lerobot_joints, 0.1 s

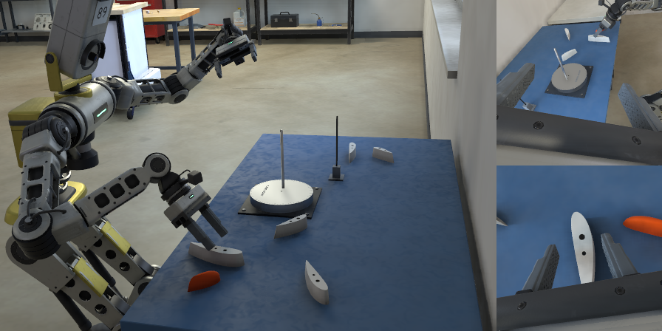R joints 20 62 -17 123 -144 84 53, 476 -365 58, 64 -20 -74, -31 -95 0, 56. L joints 67 56 -24 82 -51 90 -69, 469 258 327, 17 -93 -33, -92 -2 -39, 110. Torso joints 305. Base. Camera 694 -1533 681, -11 93 -36, 99 9 -5
{"right_j1.pos": 20.4, "right_j2.pos": 61.9, "right_j3.pos": -17.1, "right_j4.pos": 123.3, "right_j5.pos": -144.0, "right_j6.pos": 83.8, "right_j7.pos": 53.3, "right_grip.pos": 51, "left_j1.pos": 67.0, "left_j2.pos": 56.2, "left_j3.pos": -23.9, "left_j4.pos": 82.1, "left_j5.pos": -51.5, "left_j6.pos": 90.0, "left_j7.pos": -69.3, "left_grip.pos": 100, "t1.pos": 304.9, "forward.pos": 0.0, "left.pos": 0.0, "turn_left.pos": 0.0}

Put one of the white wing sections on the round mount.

{"right_j1.pos": 18.6, "right_j2.pos": 60.6, "right_j3.pos": -18.5, "right_j4.pos": 119.6, "right_j5.pos": -146.7, "right_j6.pos": 79.5, "right_j7.pos": 52.5, "right_grip.pos": 41, "left_j1.pos": 67.0, "left_j2.pos": 56.2, "left_j3.pos": -23.9, "left_j4.pos": 82.0, "left_j5.pos": -51.5, "left_j6.pos": 90.0, "left_j7.pos": -69.3, "left_grip.pos": 100, "t1.pos": 305.0, "forward.pos": 0.0, "left.pos": 0.0, "turn_left.pos": 0.0}
